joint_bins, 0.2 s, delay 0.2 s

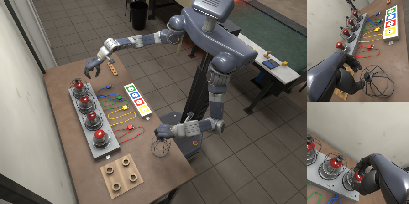R joints 45 66 -62 84 38 -71 29, 645 -268 255, 18 -1 -98, 98 -5 18, 24, tips 15 27 124, 24 66 125, 6 66 125, -10 40 65, -21 39 59. L joints 67 36 -46 103 66 -99 -46, 435 277 182, 4 -6 -100, -61 79 -7, 28, tips 15 -25 124, 24 -68 125, 6 -69 125, -10 -40 67, -21 -39 60. Torso joints 626. Base. Camera 778 667 1117, -34 -52 -78, -87 48 6

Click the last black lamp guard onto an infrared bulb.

164 116 131 148 161 135 84 64 128 128 128 128 128 128 128 128 128 128 128 128 128 128 128 129 125 126 125 126 130 123 75 128 128 128 128 128 128 128 128 128 128 128 128 128 128 128 128 128 128 128
